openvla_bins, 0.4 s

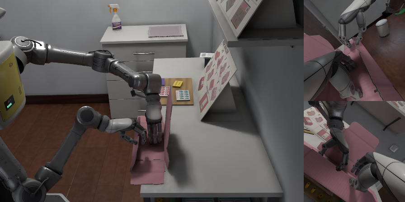R -58 162 1359, 49 76 43, 87 -44 -21, 18, tips 17 40 131, 25 75 135, 6 74 135, -11 75 131. L 2 150 1471, 5 88 47, -7 -47 88, 74, tips 11 -6 134, 25 -96 135, 7 -96 135, -11 -97 131. Base. Camera 1659, -5 -87 -48

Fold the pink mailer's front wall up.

105 129 131 129 148 93 99 125 113 130 128 134 129 128 134 128 128 134 129 128 128 128 128 128 128 186 128 128 128 128 128 128 128 128 128 128 128 128 128 128 128
